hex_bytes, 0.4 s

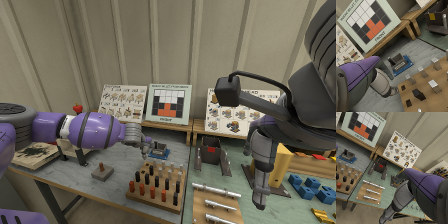R 163 177 162, 0 100 0, 49 0 87, 96, tips 15 -12 123, 21 106 124, 4 106 125, -13 107 122. L -114 409 475, -7 99 8, -19 6 -98, 13, tips 15 -27 124, 15 -66 125, 7 -44 74, -10 -41 66. Base. Camera 1280, 0 34 94, 100 0 0

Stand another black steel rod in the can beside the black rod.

8008008008008008000008008008008008008008008008008008008007B2B958647EC8DE868DE0800800800800800800800800800800800800800800800
